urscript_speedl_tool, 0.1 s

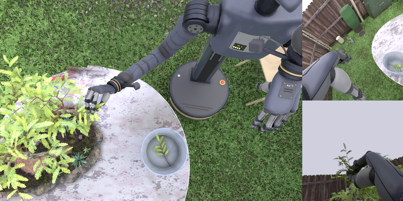R -241 865 157, -37 -1 -93, -48 -85 20, 0, tips 15 42 123, 23 48 124, 5 53 126, -10 40 63, -21 39 57. L 292 613 126, 0 100 0, 17 0 99, 96, tips 15 12 123, 21 -106 124, 4 -106 125, -13 -107 122, -28 -104 102. Camera 1429, -1 97 22, 100 1 0

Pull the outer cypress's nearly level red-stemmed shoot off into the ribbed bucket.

speedl(in_tool([0.034, -0.011, -0.008, 0.00, 0.00, 0.00]), a=5) # right
rq_move(255) # right
set_thumb([0.004, 0.010, -0.007]) # right
set_index([0.000, 0.000, 0.000]) # right
set_middle([-0.003, -0.010, -0.010]) # right
set_ring([0.000, 0.000, 0.000]) # right
set_little([0.000, -0.005, -0.010]) # right
speedl(in_tool([0.000, 0.000, 0.000, 0.00, 0.00, 0.00]), a=5) # left
rq_move(0) # left
set_thumb([0.000, 0.000, 0.000]) # left
set_index([0.000, 0.000, 0.000]) # left
set_middle([0.000, 0.000, 0.000]) # left
set_ring([0.000, 0.000, 0.000]) # left
set_little([0.000, 0.000, 0.000]) # left
